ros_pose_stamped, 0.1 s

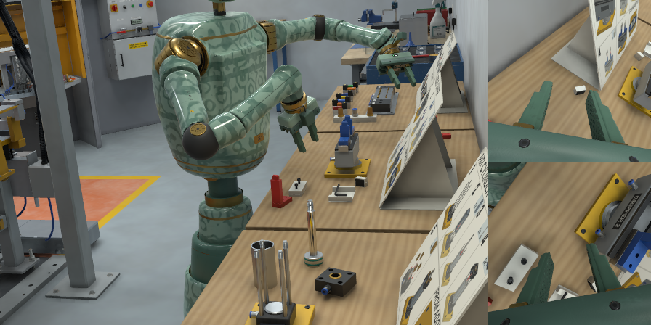R 368 -114 120, 5 40 -91, 38 84 39, 42. L 510 330 202, 54 -63 -56, -76 -65 0, 42. Base. Camera 1146 -1762 610, -49 82 -28, 87 49 -9
right_pose: {position: {x: 0.3681, y: -0.1143, z: 0.1197}, orientation: {x: -0.195, y: -0.959, z: -0.206, w: 0.017}}
right_gripper: {position: 0.0420}
left_pose: {position: {x: 0.5096, y: 0.3303, z: 0.2022}, orientation: {x: 0.802, y: -0.368, z: 0.428, w: 0.198}}
left_gripper: {position: 0.0424}
base: {forward: 0.0000, left: 0.0000, turn_left: 0.000}

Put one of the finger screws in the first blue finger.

right_pose: {position: {x: 0.3676, y: -0.1596, z: 0.0906}, orientation: {x: -0.294, y: -0.951, z: -0.092, w: 0.015}}
left_pose: {position: {x: 0.5095, y: 0.3305, z: 0.2016}, orientation: {x: 0.802, y: -0.365, z: 0.428, w: 0.200}}
base: {forward: -0.0001, left: -0.0002, turn_left: -0.001}
